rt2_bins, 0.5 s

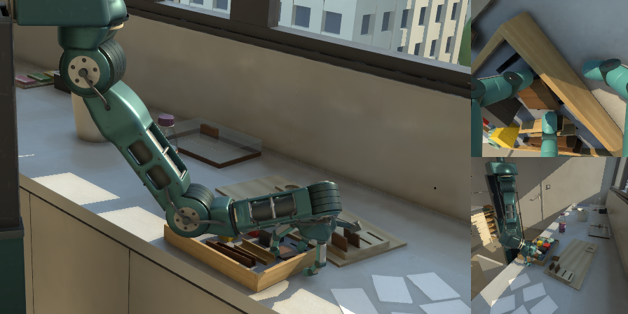R 515 -73 913, -11 41 -91, -72 -66 -21, 62, tips 0 -28 151, 40 23 152, -38 22 154. Base. Camera -144 -1353 1663, 34 87 -35, 94 -34 7

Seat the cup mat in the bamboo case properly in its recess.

0 129 128 132 128 128 128 133 128 122 128 124 126 128 131 127 127 128 128 128
